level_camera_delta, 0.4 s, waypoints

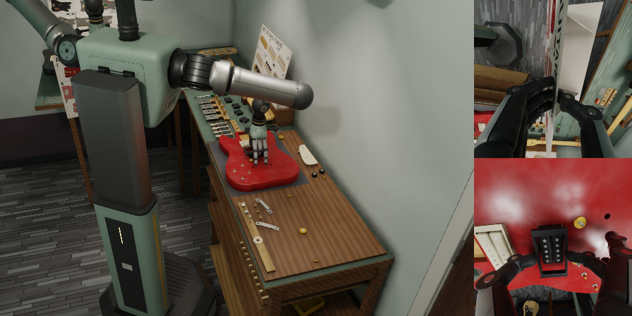R 102 1049 1503, -7 100 -3, 28 -1 -96, 42, tips 0 -32 129, 23 86 141, 0 28 131, -23 87 141. L -600 721 1793, -3 100 7, -42 -8 91, 0, tips 0 9 144, 23 -6 146, 0 -6 146, -23 -6 146. Base. Camera 1122, 1 59 81, 100 -2 0

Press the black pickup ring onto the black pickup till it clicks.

R506504502501500501485t500504499i500500500m500495499r500500500 L500499500500500500500t500478487i500515492m500513493r500514493 B500500500
